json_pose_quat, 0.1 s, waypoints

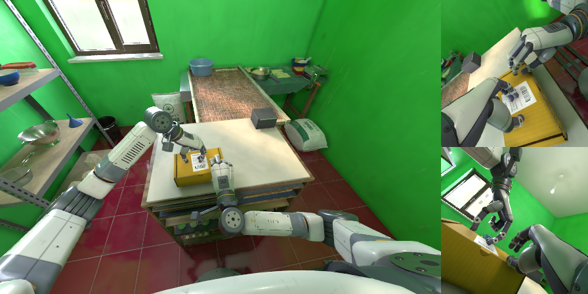R 486 -43 102, 87 1 -50, 50 2 87, 15, tips 16 34 124, 24 63 126, 6 63 125, -10 40 66, -22 39 59. L 529 43 98, -2 12 -99, -16 98 12, 38, tips 15 -21 124, 24 -75 126, 6 -73 125, -10 -40 66, -22 -39 60. Base. Head -9 46. Camera 128 -12 572, 69 -10 -72, -15 -99 0
{"right": {"position": [0.486, -0.043, 0.102], "rotation": [0.354, 0.602, 0.622, 0.354], "gripper": 0.015, "thumb": [0.016, 0.034, 0.124], "index": [0.024, 0.063, 0.126], "middle": [0.006, 0.063, 0.125], "ring": [-0.010, 0.040, 0.066], "little": [-0.022, 0.039, 0.059]}, "left": {"position": [0.529, 0.043, 0.098], "rotation": [0.006, 0.083, -0.995, -0.062], "gripper": 0.038, "thumb": [0.015, -0.021, 0.124], "index": [0.024, -0.075, 0.126], "middle": [0.006, -0.073, 0.125], "ring": [-0.010, -0.040, 0.066], "little": [-0.022, -0.039, 0.060]}, "base": [0.000, 0.000, 0.000], "head": [-0.149, 0.801]}

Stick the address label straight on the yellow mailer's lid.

{"right": {"position": [0.487, -0.044, 0.099], "rotation": [0.355, 0.602, 0.622, 0.353], "gripper": 0.023, "thumb": [0.014, 0.026, 0.125], "index": [0.025, 0.062, 0.125], "ring": [-0.010, 0.040, 0.065], "little": [-0.021, 0.039, 0.058]}, "left": {"position": [0.516, 0.043, 0.092], "rotation": [0.008, 0.084, -0.994, -0.067], "gripper": 0.040, "thumb": [0.015, -0.020, 0.124], "index": [0.025, -0.077, 0.126], "middle": [0.006, -0.074, 0.125], "little": [-0.021, -0.040, 0.060]}, "head": [-0.146, 0.801]}
